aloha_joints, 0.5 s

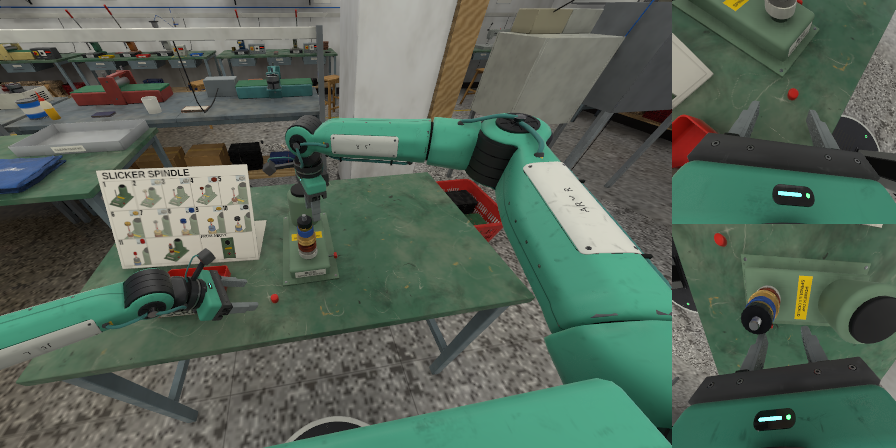R joints 99 17 -99 82 -81 85 -40, 640 -25 194, 0 0 -100, 97 24 0, 50. L joints 67 66 -91 127 -112 34 0, 483 167 67, 32 -62 -72, -89 -45 -1, 70. Torso joints 633. Base. Head -9 43. Camera 138 -11 609, 72 -11 -68, -15 -99 0
[1.164, 1.158, -1.592, 2.218, -1.949, 0.587, -0.007, 0.64, 1.733, 0.296, -1.727, 1.429, -1.411, 1.486, -0.699, 0.45, 0.633, 0.000, 0.000, 0.000, -0.155, 0.750]

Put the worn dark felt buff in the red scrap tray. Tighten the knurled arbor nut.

[1.184, 1.104, -1.632, 2.208, -1.946, 0.569, -0.034, 0.64, 1.752, 0.274, -1.737, 1.514, -1.395, 1.468, -0.596, 0.45, 0.633, 0.000, 0.000, 0.000, -0.155, 0.749]
